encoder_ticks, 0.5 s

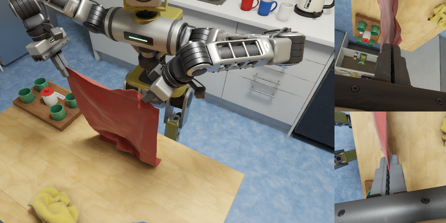R joints 144 43 -119 109 -41 75 -36, 367 -119 1193, 0 31 -95, 100 0 0, 2. L joints 140 63 -119 112 -37 71 -48, 367 163 1194, -1 -62 -79, 100 0 0, 2. Torso joints 447. Base. Camera 832 422 1691, -64 -27 -72, -40 92 1
3684,2537,695,3288,1582,2901,1642,2,3644,2763,691,3321,1633,2858,1504,2,447,0,0,2048

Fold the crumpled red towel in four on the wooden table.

3609,2498,658,3225,1546,2849,1585,0,3565,2712,660,3249,1622,2807,1421,0,447,0,0,2048
